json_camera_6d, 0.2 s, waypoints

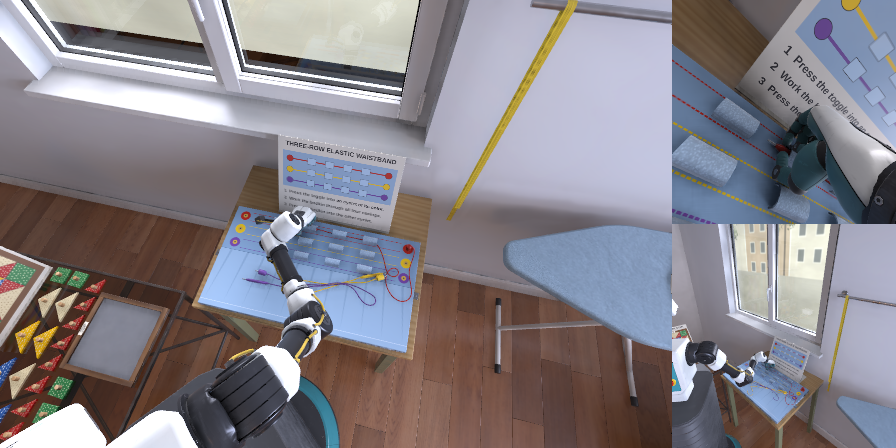R -122 12 1273, 8 50 86, 24 -85 47, 2, tips 18 34 106, 18 60 108, 6 43 74, -10 40 66, -21 39 59. Base. Camera 1118, -1 -48 -88
{"arm": {"position": [-0.122, 0.012, 1.273], "rotation": [-0.968, -0.164, 0.188, 0.235, -0.853, 0.467], "gripper": 0.002, "thumb": [0.018, 0.034, 0.106], "index": [0.018, 0.060, 0.108], "middle": [0.006, 0.043, 0.074], "ring": [-0.010, 0.040, 0.066], "little": [-0.021, 0.039, 0.059]}, "base": [0.000, 0.000, 0.000]}

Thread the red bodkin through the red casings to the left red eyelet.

{"arm": {"position": [-0.122, 0.013, 1.275], "rotation": [-0.968, -0.164, 0.188, 0.235, -0.854, 0.465], "gripper": 0.000, "thumb": [0.018, 0.035, 0.106], "index": [0.019, 0.057, 0.108], "middle": [0.006, 0.043, 0.075], "ring": [-0.010, 0.040, 0.066], "little": [-0.021, 0.039, 0.059]}, "base": [0.000, 0.000, 0.000]}
